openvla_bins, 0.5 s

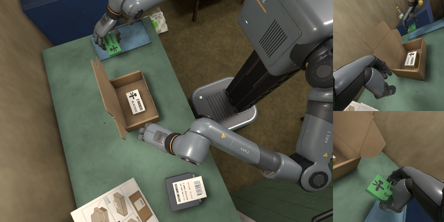R -254 -310 870, 0 29 96, -89 44 -13, 53, tips 17 12 124, 27 81 125, 6 81 125, -16 81 121. L -44 86 698, -15 22 96, 90 43 4, 30, tips 17 -24 124, 26 -70 125, 6 -70 125, -15 -70 121. Base. Camera 1657, -1 -29 -96

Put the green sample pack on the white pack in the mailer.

179 216 92 128 132 140 101 128 128 128 128 128 128 128 128 128 128 128 128 128 128 128 128 128 128 80 128 128 128 128 128 128 128 128 128 128 128 128 128 128 128
